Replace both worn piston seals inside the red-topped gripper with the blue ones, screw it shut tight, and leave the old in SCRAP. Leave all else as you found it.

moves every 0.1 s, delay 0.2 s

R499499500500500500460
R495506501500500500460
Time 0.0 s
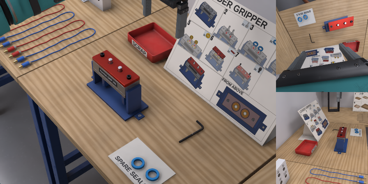C544 R514660470500600500437500577110

R488518503500500500460
R479533505500500500460
R471545508500500500470
R467553509
R465557511
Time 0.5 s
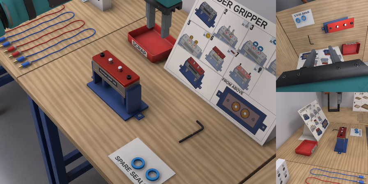C544 R509667472500600500437500577034

R465557510
R466557510
R472551507
R482544505
R491529502
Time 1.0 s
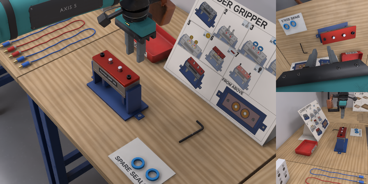C544 R495692476500600499437500577034

R496515500
hold
hold
hold
R500499500
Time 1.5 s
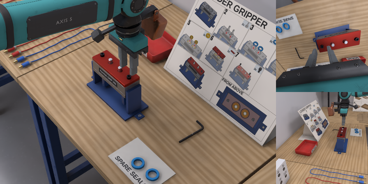C544 R492702477500600500437500578034

hold
hold
hold
R499498499
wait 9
R499499499
hold
hold
R499508499500500499490
R499516500
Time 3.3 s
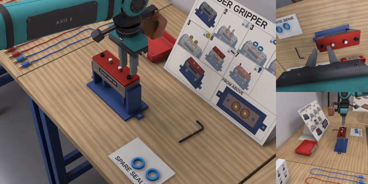C544 R492702477500600500437500578034

R499521500
R499518500
R499512499
hold
hold
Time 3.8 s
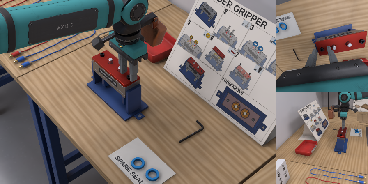C544 R492709477500600499437501578027

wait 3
R500499500501488500476
R500499500501475500500
R500499500500456500500
R499499500500443500500
R499499500500433500500
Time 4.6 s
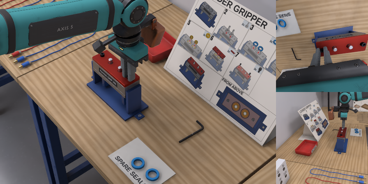C544 R492709477500600500428500570012

R499499500500434500500
R499499500500453500500
R499499500500476500500
hold
hold
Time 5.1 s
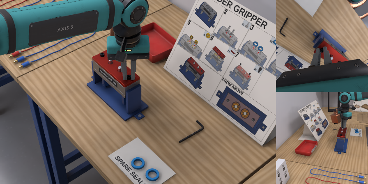C544 R492709477500600500401500490011

hold
R499499500500500500510
R499499500500500500503
R499499499
R500499492
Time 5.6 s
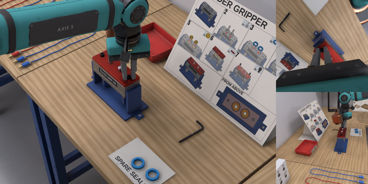C544 R492709477500600500401500484021

R501499487
R498499491
R494499502
R493499514
R494499520
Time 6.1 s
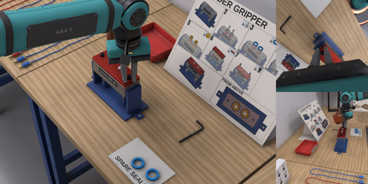C544 R492709474500600500401500484015

R498499517
R502499509
R505499496
R506499485
R503499480
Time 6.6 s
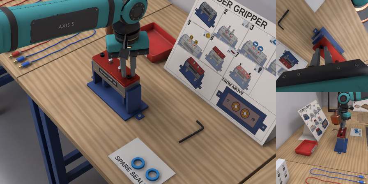C544 R492709480501600500401501484014

R500499482
R496499492
R492499503
R493499514500500500500
R494499519
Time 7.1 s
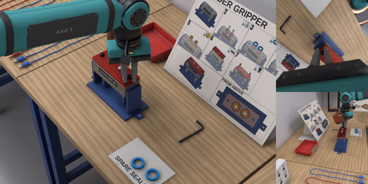C544 R492709474500600500401500484015

R498499516
R502499508
R505499496
R506499486
R503499481
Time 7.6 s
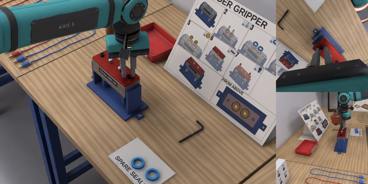C544 R492709480500600500401500484015

R500499482
R496499491
R492499502
R493499514
R494499520
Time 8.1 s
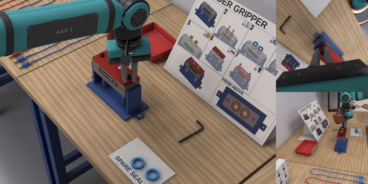C544 R492709474500600500401500484015

R498499517
R502499509
R505499496
R506499486
R503499480
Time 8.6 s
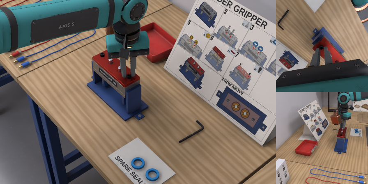C544 R492709480500600500401500484015

R500499482
R496499491
R492499503
R493499514
R494499520
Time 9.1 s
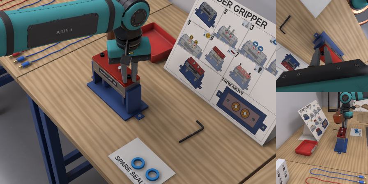C544 R492709474500600500401500484015

R498499516
R502499508
R505499496
R506499486
R503499480
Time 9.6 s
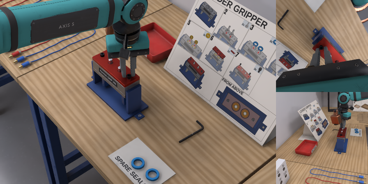C544 R492709480500600500401500484014

R500499481
R496499491
R492499503
R493499514
R494499520
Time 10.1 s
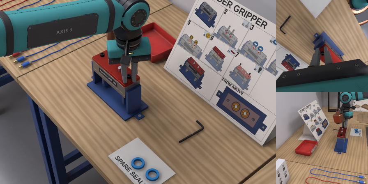C544 R492709474500600500401500484015

R498499517
R502499509
R505499496
R506499485
R503499480
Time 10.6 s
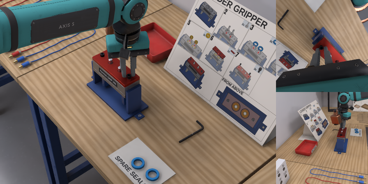C544 R492709480500600500401500484015

R500499482
R496499492
R492499503
R493499514
R494499519
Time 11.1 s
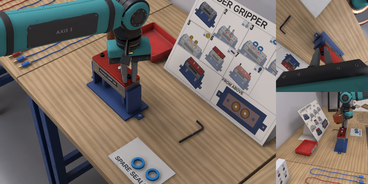C544 R492709474500600500401500484015

R498499516
R502499508
R505499496
R506499486
R503499481
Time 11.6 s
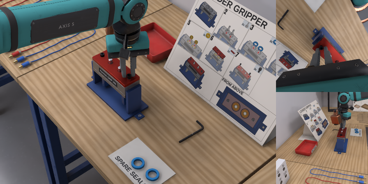C544 R492709480500600500401500484015

R500499482
R496499491
R492499502
R493499514
R494499520
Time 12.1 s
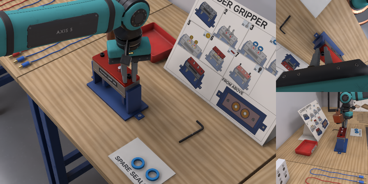C544 R492709474500600500401500484015

R498499517
R502499508
R506499495
R506499486
R502499488
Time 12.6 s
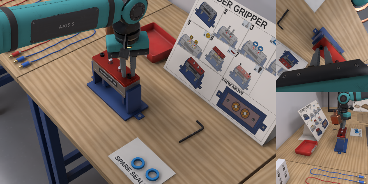C544 R492709480500600500401500484015

R498499495
hold
R497499501
hold
hold
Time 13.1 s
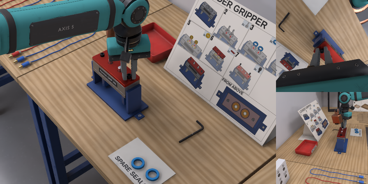C544 R492709477500600500401500484014

R499499499500491500486
R500499499500479500500
R500499499500463500500
R499499500500455500500
R499497500500464500500
R499496500
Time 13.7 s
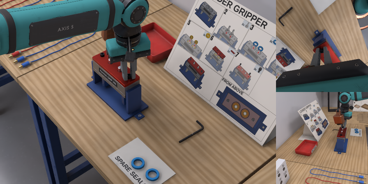C544 R492709477500600500407500464012

hold
hold
hold
R499499499500500500512
hold
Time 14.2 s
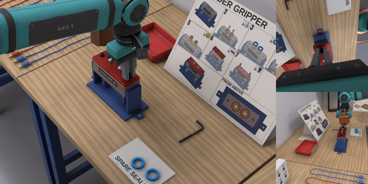C544 R492709477500600500422500437012

hold
hold
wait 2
R498491502500508500500
R495483506500517500500
R487482515500530500500
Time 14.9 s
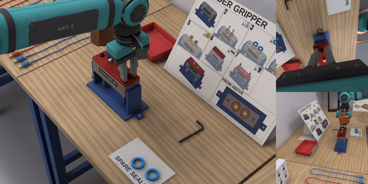C544 R492709477500600500422500437024

R479487524500539500500
R471494533500545500500
R468497538501547500500
R467500539501548500500
R468501538501548500500
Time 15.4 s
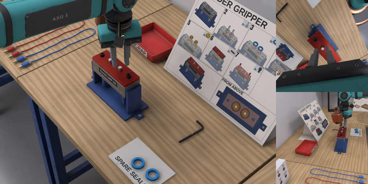C544 R485704486500600500402500482024

R472504533500547500500
R476507527501547500500
R485512516501547500500
R492515508501545500500
R498512501500532500500
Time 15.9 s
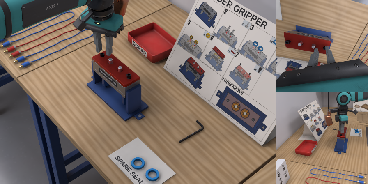C544 R472706502500600500418500557024

hold
hold
R499499499
hold
R499499500501498500476
R499499500501489500500
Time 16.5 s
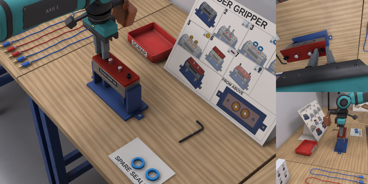C544 R471709502500600500437500578024

R500499499500475500500
R499499500500457500500
R499500500500442500500
R499500500500434500500
R499500500500434500500
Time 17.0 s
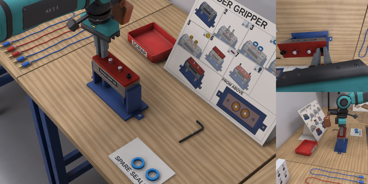C544 R472709502500600500420500560011

R499500500500453500500
hold
hold
hold
hold
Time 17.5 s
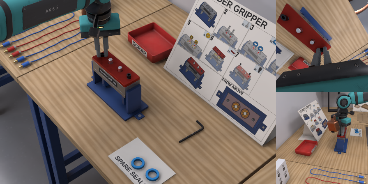C544 R472709502501600500401501485010

R499499499500500500500
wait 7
R499499499500500500510
R499499499500500500504
R500500498
R501500492
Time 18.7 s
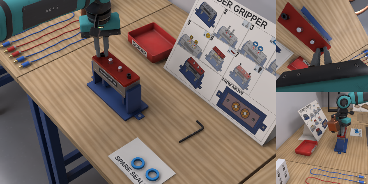C544 R472709502501600500401501484020

R501500488
R497499492
R494498503
R493498514
R495499519
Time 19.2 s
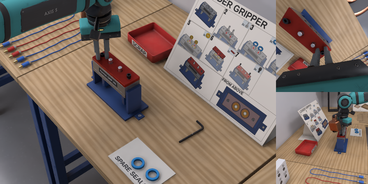C544 R472710499501600500401501484015

R499499516
R503499507
R506499494
R506499484501500501500
R503499480
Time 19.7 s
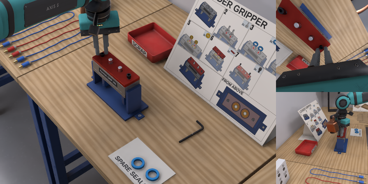C544 R471710505501600500401501484014

R500499482
R496499493
R492498504
R493498515
R495498519
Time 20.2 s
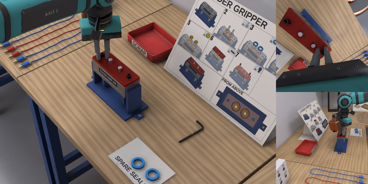C544 R472710499500600501401500484014

R499499516
R503499507
R506499494
R506499484
R503499480
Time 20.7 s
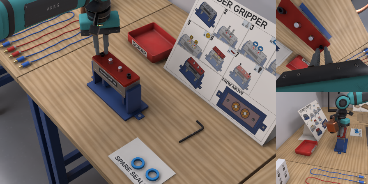C544 R471710505500600500401500484015

R500499482
R496499492
R493499503
R493499514
R495499519
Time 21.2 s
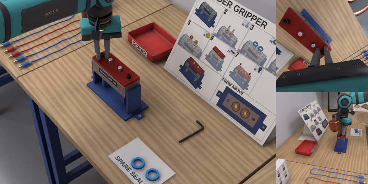C544 R472710499500600501401500484014

R499499516
R503499507
R506499494
R506499484
R503498480
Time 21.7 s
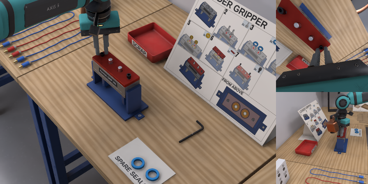C544 R471710505500600500401500484014

R500499482
R496499493
R493499503
R493498514
R495499519
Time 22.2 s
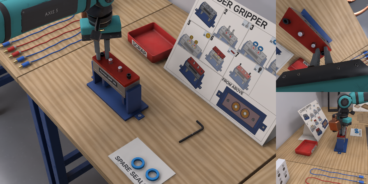C544 R472710499500600501401500484014

R499499516
R503499508
R506499494
R506499484
R503499479
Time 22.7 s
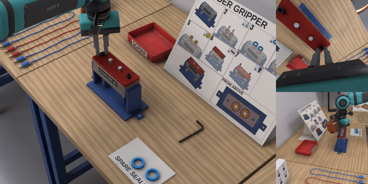C544 R471710505500600500401500484014

R500499482
R496499492
R492499504
R493498515
R495499519
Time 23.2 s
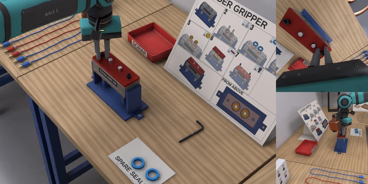C544 R472710499500600501401500484014

R499499516
R503499507
R506499494
R506499484
R503499479
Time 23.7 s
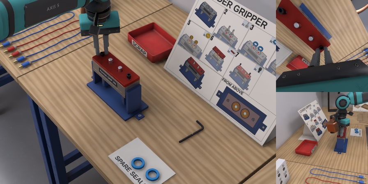C544 R471710505500600500401500484014

R500499482
R496499492
R492499504
R493498515
R495499519
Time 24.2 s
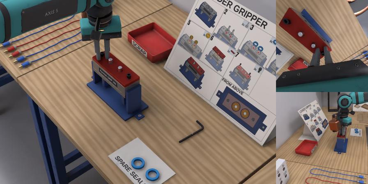C544 R472710499500600501401500484014

R499499516
R503499507
R506499494
R506499484
R503499479
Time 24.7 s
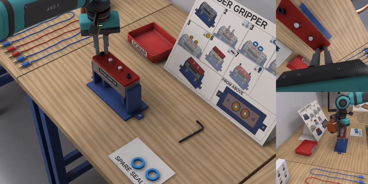C544 R471710505500600500401500484015

R500499482
R496499493
R493499504
R493499514
R495499519
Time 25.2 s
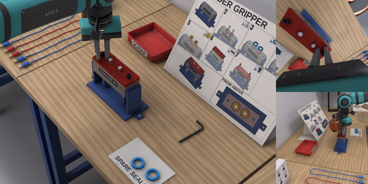C544 R472710499500600501401500484014

R499499516
R503499507
R506499494
R506498486
R502498487
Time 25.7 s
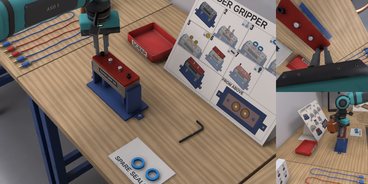C544 R471710505500600500401500484014

R499499494
R497499500
hold
hold
R499499499
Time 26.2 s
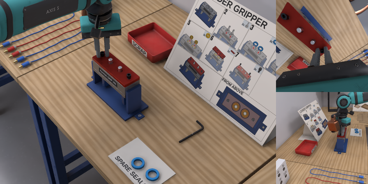C544 R472710502500600501401500484014

hold
R499499499500498500486
R499499499500489500500
R499499499500478500500
R500499499500463500500
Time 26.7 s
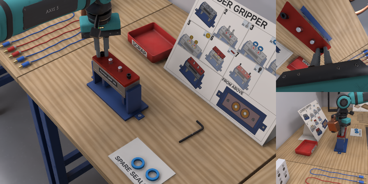C544 R472709502500600500401500483012

R500499499500456500500
R500497499500465500500
R499496499
hold
hold
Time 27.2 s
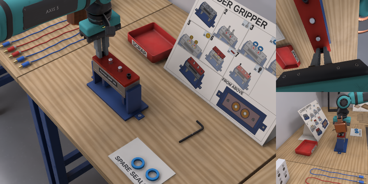C544 R472709502500600500422500437011

R500499500
hold
hold
R499499499500500500540
R499499499500500500540
R499499499500500500540
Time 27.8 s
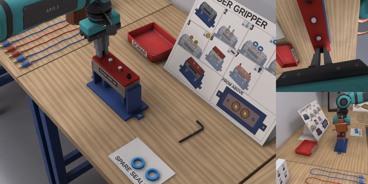C544 R472709502500600500422500437011

R500499499500500500535
hold
hold
hold
hold
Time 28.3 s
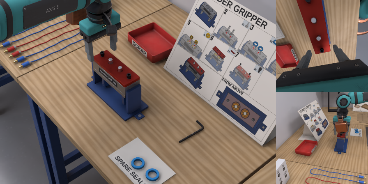C544 R472709502500600500422500437072

R505499492
R511499485
R516499478
R518499476
R519500476
R518501477
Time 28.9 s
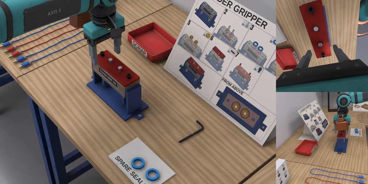C544 R475709497499600500422500437072

R513505483500500499500
R507509489
R502508495
hold
hold
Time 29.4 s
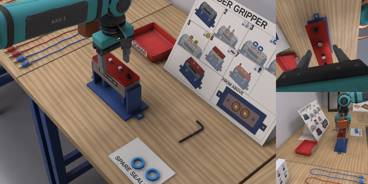C544 R481711490500600501422500437072

hold
R500499499500500500460
R500499499500500500460
R500499499500500500460
R499499499500500500490
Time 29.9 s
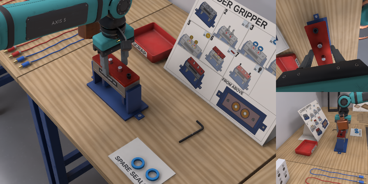C544 R482712490500600500422500437056

R499499500500500500490
R499499500500500500490
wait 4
R500490499
R499482499
R499473499
R496471497
